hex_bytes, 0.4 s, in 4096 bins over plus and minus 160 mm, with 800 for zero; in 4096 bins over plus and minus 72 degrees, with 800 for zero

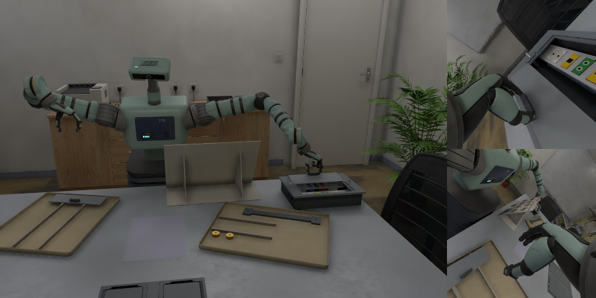R -625 393 1461, 0 100 0, 99 0 13, 57, tips 13 5 105, 18 74 105, 3 74 105. L 421 648 1625, -1 100 0, -99 -1 -15, 24, tips 13 -14 104, 12 -65 105, 5 -38 52. Base. Camera 742, 0 31 95, 100 0 0

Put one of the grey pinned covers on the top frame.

8007FB8018008008004C18008008008008008008008008008237D0803800800800E1D800800800800800800800800800800800800
